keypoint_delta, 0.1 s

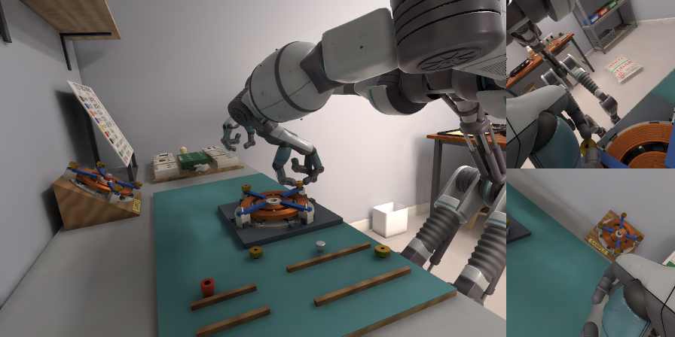R -67 190 1048, 0 100 0, -88 0 -48, 17, tips 24 32 133, 26 85 135, 9 55 92. L 104 244 738, 0 100 0, -99 0 -11, 8, tips 29 -38 133, 27 -77 136, 9 -54 81. Base. Camera 313, -2 25 97, 100 9 0

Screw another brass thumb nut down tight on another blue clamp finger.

R500500500504500502496500498t499500500i500500500m500500499 L499501502510500501495500494t497485493i502514493m500500498 B500500500
